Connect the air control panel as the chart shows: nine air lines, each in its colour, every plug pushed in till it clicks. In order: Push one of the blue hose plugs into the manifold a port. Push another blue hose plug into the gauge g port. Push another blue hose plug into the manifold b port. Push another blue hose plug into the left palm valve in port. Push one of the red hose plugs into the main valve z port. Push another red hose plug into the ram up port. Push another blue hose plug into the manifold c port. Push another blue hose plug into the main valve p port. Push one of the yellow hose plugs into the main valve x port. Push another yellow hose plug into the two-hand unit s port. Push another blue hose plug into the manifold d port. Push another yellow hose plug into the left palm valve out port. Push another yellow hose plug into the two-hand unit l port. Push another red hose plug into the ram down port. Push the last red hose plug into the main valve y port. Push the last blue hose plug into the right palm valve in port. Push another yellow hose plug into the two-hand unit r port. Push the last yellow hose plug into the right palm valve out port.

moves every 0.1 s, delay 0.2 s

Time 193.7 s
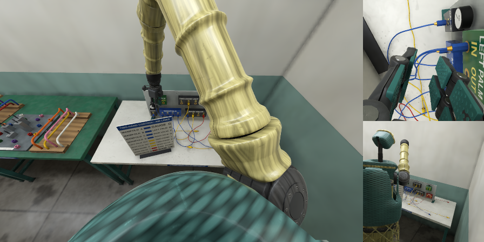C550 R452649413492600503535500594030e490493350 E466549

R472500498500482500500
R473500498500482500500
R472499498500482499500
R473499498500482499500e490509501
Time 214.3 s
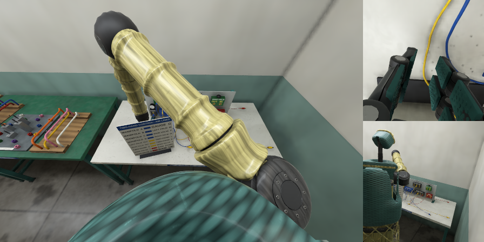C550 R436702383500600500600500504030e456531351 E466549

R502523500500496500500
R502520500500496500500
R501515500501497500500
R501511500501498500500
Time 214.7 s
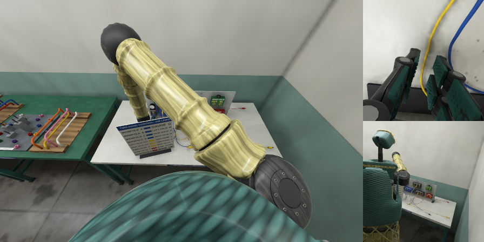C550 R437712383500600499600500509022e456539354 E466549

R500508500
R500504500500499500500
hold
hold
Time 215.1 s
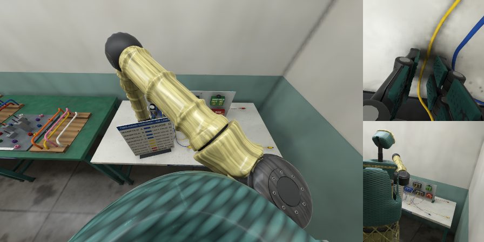C550 R437716383500600500599500512022e455543355 E466549

R500499499500500500478
hold
R500500500
hold
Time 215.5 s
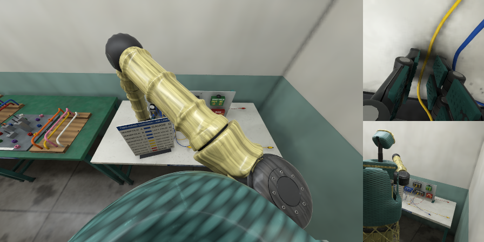C550 R437716383500600500599500512012e455543355 E466549

hold
hold
R500500500500500500514
hold
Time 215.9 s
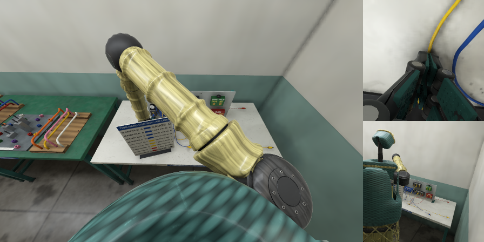C550 R437716383500600500599500512000e455543355 E466549

hold
hold
hold
R500501499
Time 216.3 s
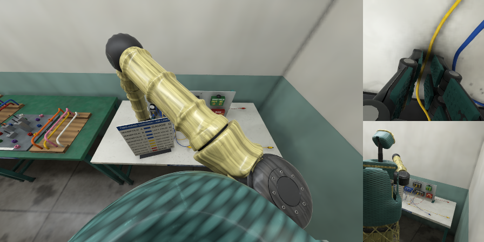C550 R437716383500600500599500512014e455543355 E466549

R500502499500500500485
hold
hold
hold
hold
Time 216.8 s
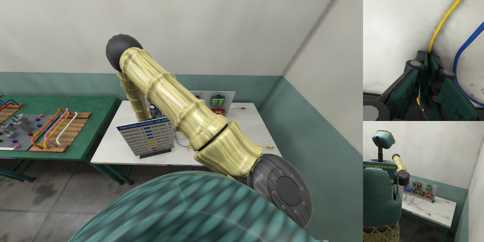C550 R438717383500600500599500512003e455543355 E466549

hold
R496498501500497500500
R492497502500493500500
R488497503500490500500
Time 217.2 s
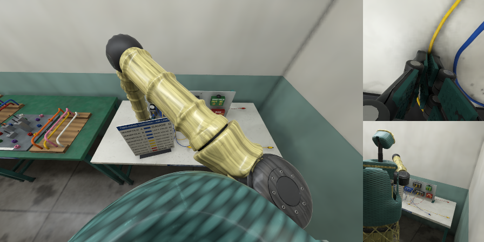C550 R437717383500600500599500514003e455543355 E466549

R486498503500489500500
R485498503500488500500
R486498503500488500500
R486499503500488500500
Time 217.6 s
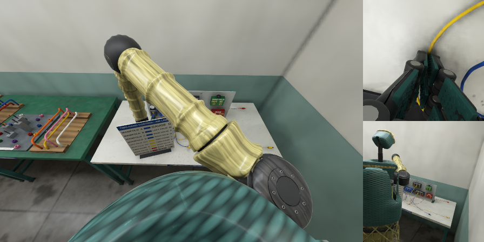C550 R431716385500600500595500531003e454544354 E466549

R486500503500488500500
R486500503500488500500
R486500504500488501500
R486500504501489501500
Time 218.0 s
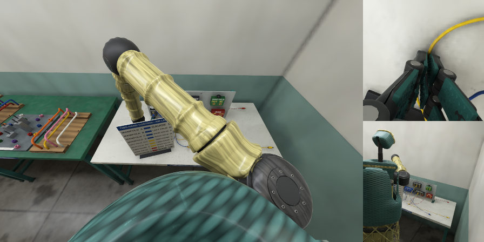C550 R425715386500600500588500548003e453545353 E466549

R486500504500489500500
R486500502500488500500
R486500503500488500500
R487500503500489500500
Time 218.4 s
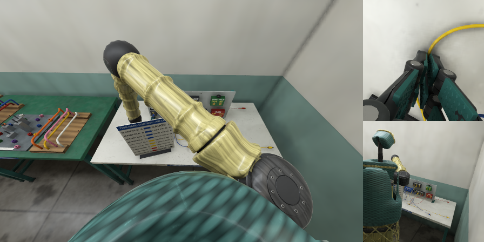C550 R419715388500600500578500563003e452548354 E466549

R488500503500490500500
R491500502501492500500
R494500501501495500500
R497500500500498500500
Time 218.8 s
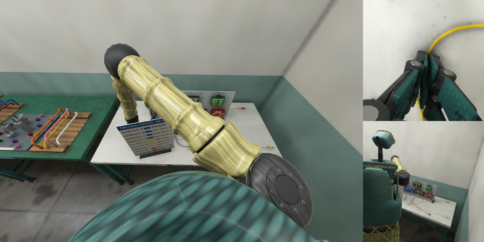C550 R413716389500600500567500574003e452550354 E466549

hold
hold
hold
R500500500500500500527
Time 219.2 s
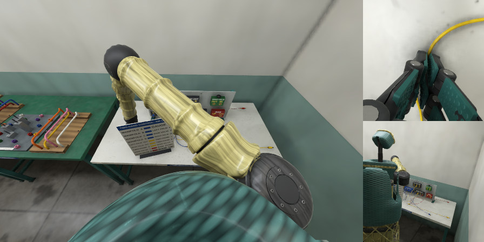C550 R413716389500600500566500575003e451550354 E466549

hold
hold
hold
R500498500
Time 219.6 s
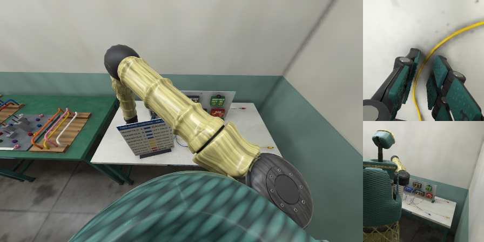C550 R413716389500600500566500575030e452550354 E466549

R500490499
R500480499
R500474500
R500474500
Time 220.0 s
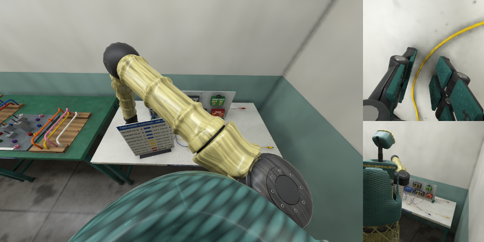C550 R413711389500600500566500575030e452546353 E466549

R500479500
R500487500
R500493500
hold
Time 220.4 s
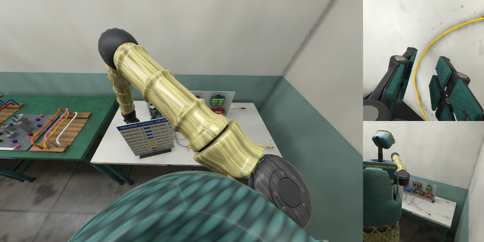C550 R413702389500600500566500575030e454538352 E466549

hold
hold
R499500506500503501500
R498500512501508501500
R497500519501513501500
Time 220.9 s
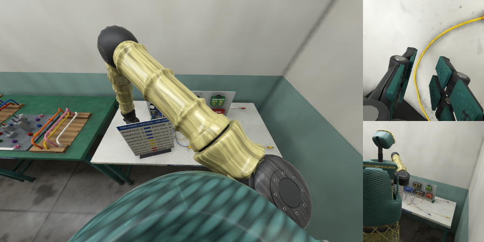C550 R413702389500600500566500575030e454538352 E466549

R495500524501516501500
R495500528502517501500
R496500529502518501500
R496499528502518502500
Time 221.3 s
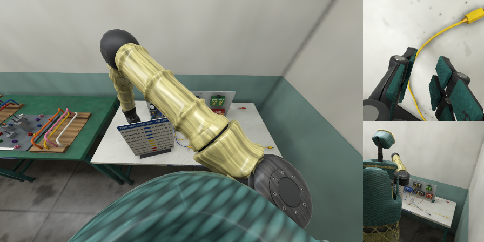C550 R411702399499600502580500559030e454542353 E466549

R496499526502517501500
R497499523502514501500
R497500518502511501500
R498500513502508500500
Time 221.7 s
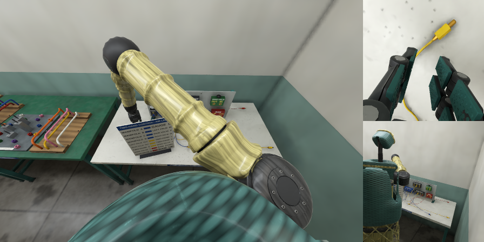C550 R409702411498600505593500536030e452546354 E466549

R498500509501506500500
hold
R500499501
hold
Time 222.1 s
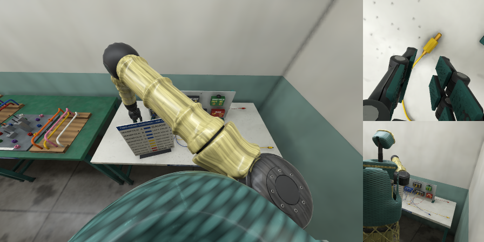C550 R408702417498600506597500525030e452549353 E466549

hold
R501507500500500500512
R501515501
R502521501
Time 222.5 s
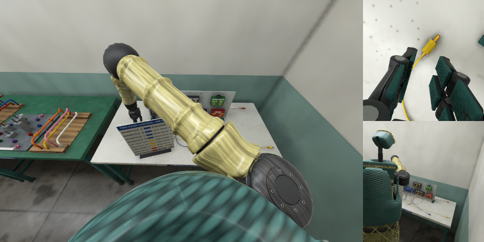C550 R408703417498600506597500525032e452550354 E466549

R502523501
R501520500
R500516499
R500510500
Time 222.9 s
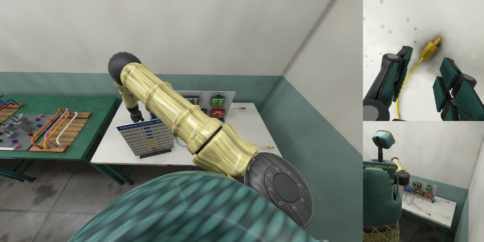C550 R409712417498600506597500525042e451558355 E466549

R500507499
R500503500
hold
hold
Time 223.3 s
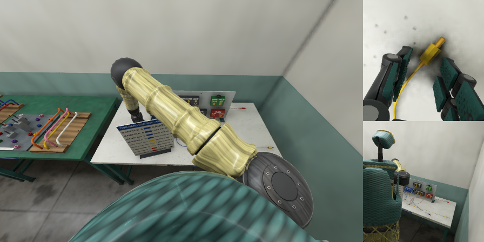C550 R409716417498600506597500525042e451561356 E466549

R500500499500499500460
R500500499500499500460
R500500500500500500460
R500500500500500500471
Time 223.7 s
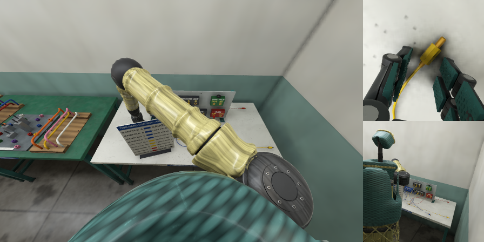C550 R409716417498600506597500526028e451561356 E466549

hold
hold
hold
hold
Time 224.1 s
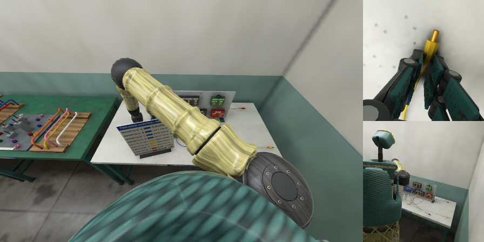C550 R409716417498600506597500526014e451561356 E466549

R500489500
R501476500
R503462499500501500500
R507454497
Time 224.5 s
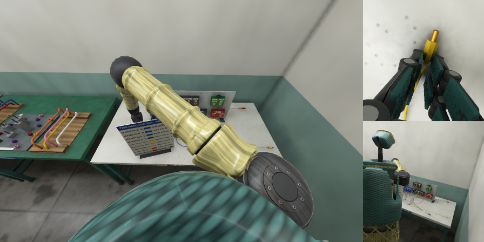C550 R409711417498600507597500526014e452556355 E466549

R513449497500502500500
R519449496500503500500
R524451494499503499500
R527454493499503499500
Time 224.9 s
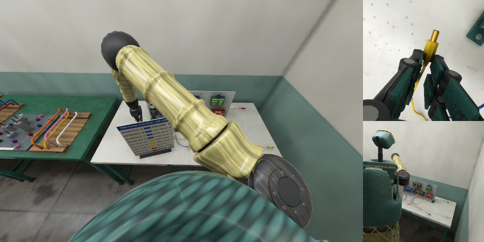C550 R415690416497600508597501523014e456535352 E466549

R528455493499503499500
R530455492499503499500
R531456492499503500500
R533457492500503500500
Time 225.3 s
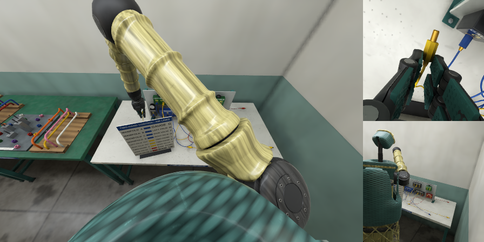C550 R427670412498600507598500518014e464515347 E466549

R537462491500504499500
R541468490499504499500
R546477489499503499500
R550485488499503499500
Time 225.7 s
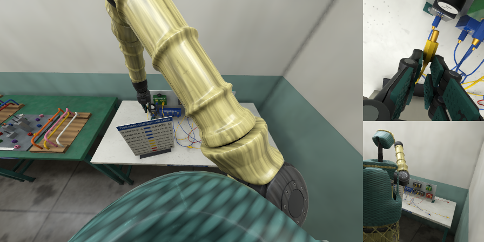C550 R443653409499600507599500513014e475497342 E466549

R552493487499504500500
R553497487500504500500
R553499487500503499500
R552500487500503499500
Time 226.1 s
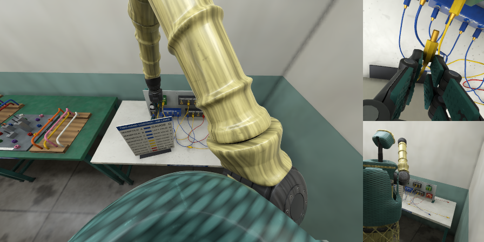C550 R466649403498600507600501508014e489487342 E466549

R552500488500503499500
R551500489499503499500
R545500494499503499500
R537501501500503500500
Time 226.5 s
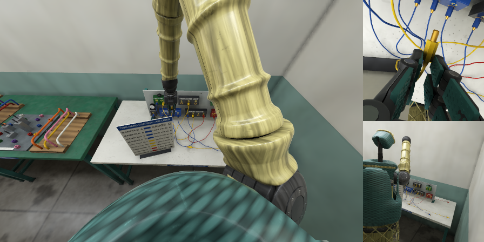C550 R489649398499600507600500503014e503482345 E466549

R524503513
R512506521500502499500
R504516521500502499500
R500523516
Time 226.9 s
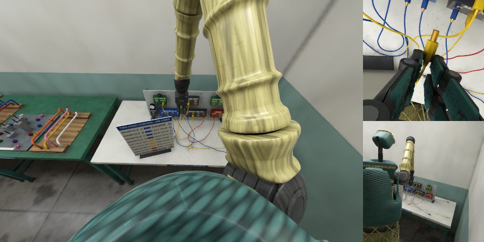C550 R500650402499600507600501500014e511483350 E466549

R500521509501501500500
R500514504
R500506500
hold
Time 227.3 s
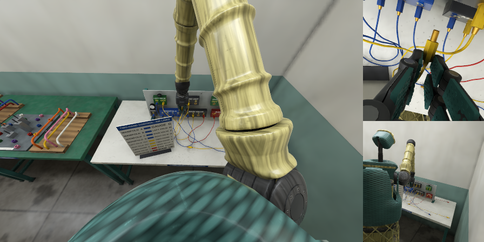C550 R501659407500600507600500498014e510491357 E466549

hold
hold
hold
hold
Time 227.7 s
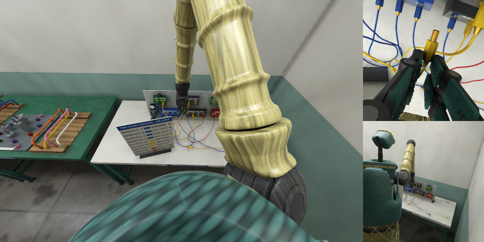C550 R501659407500600507600500498014e510491357 E466549

hold
hold
hold
hold
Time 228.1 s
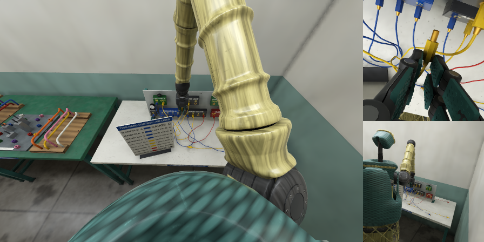C550 R501659407500600507600500498014e510491357 E466549

hold
hold
hold
hold
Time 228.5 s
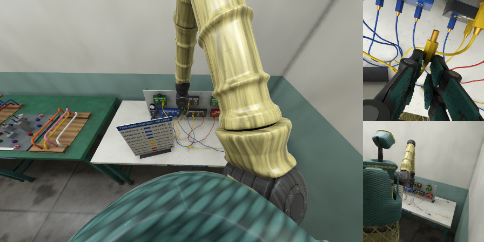C550 R501659407500600507600500498014e510491357 E466549

hold
R498499508498500500500
R496499516497500500500
R497500519
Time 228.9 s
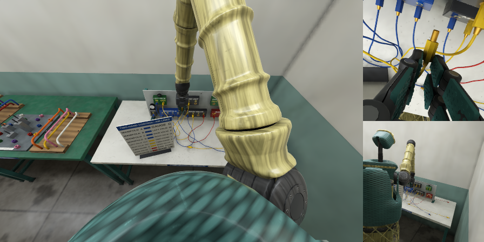C550 R501659409500600506600500498014e510492358 E466549

R498500517499500500500
R499499513
R500499510
R500499509
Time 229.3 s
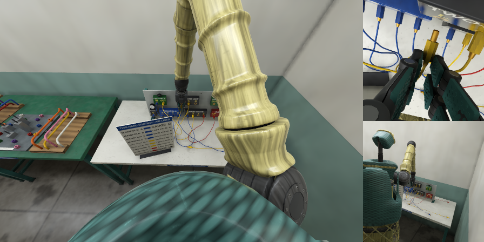C550 R499659416500600503600500498014e510494360 E466549

R500499508
R500500506
R500500507
hold
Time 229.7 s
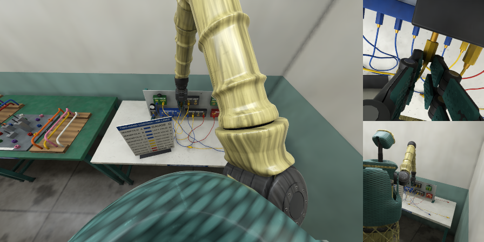C550 R500659419500600503600500498014e511496362 E466549

hold
hold
R500500504
R500499506
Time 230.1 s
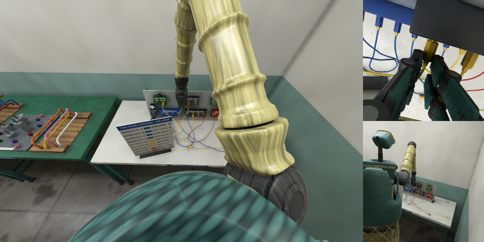C550 R500659420500600504600500498014e511496362 E466549

R500499508
R500500509
R500500511
R500500512
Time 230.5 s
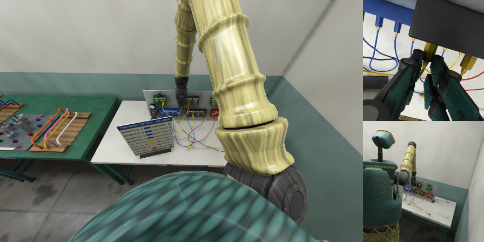C549 R500659421500600502600500498014e511497363 E466549

hold
hold
R500500505
R500500502
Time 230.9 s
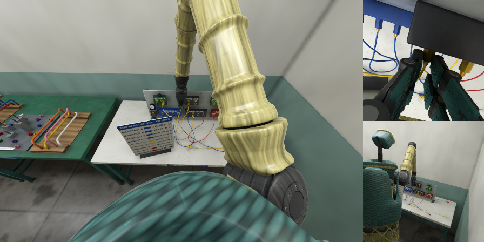C549 R500659423500600502600500498014e511497364 E466549

R500500500
R500500498
hold
hold
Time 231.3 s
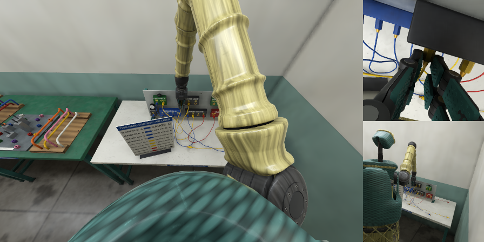C550 R500659422500600504600500498014e511496362 E466549

R500499498500500500516
hold
hold
hold
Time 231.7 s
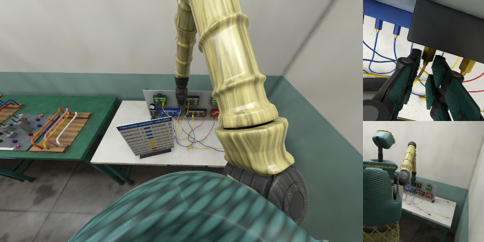C550 R500659421500600504600500498030e511496362 E466549

R499496498
R499488494
R498477491500498500500
R497466490500495500500
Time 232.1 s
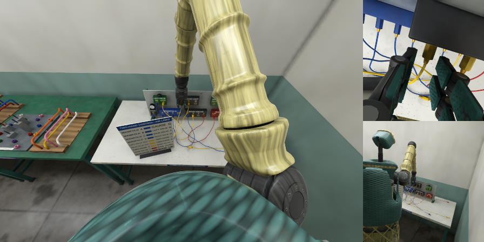C550 R500657420500600504600500498030e511494360 E466549

R496458491500491500500
R494454493501486500500
R492452495501484500500
R492452496501484500500
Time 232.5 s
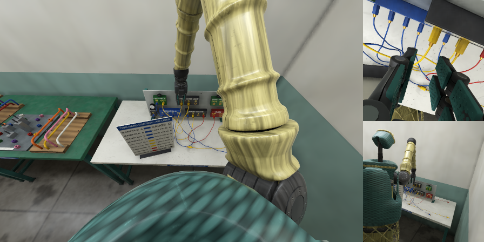C550 R498639417499600505599501512030e515482349 E466549

R492453498501484500500
R492455498500485500500
R493460499500487500500
R495468499500489500500
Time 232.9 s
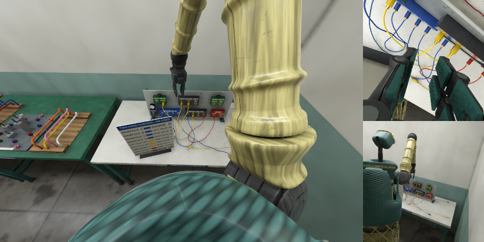C550 R495618416497600506593500536030e523471337 E466549

R496477499500492500500
R497484500500495500500
R498491500500497500500
hold
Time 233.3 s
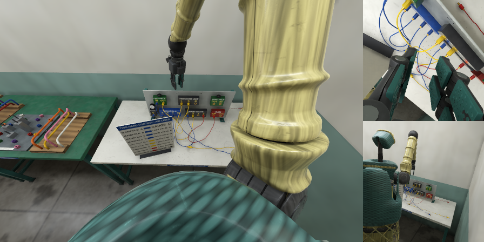C550 R493607415497600506588500548030e528466332 E466549

hold
hold
B501500496
B506500486
B513500473
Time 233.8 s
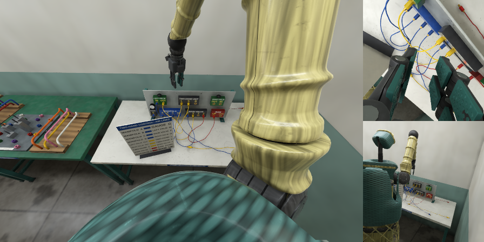C550 R493606415497600506588500548030e529466331 E466549

R502500501 B519499463
B523499454
B527499448
R500500499 B530499442
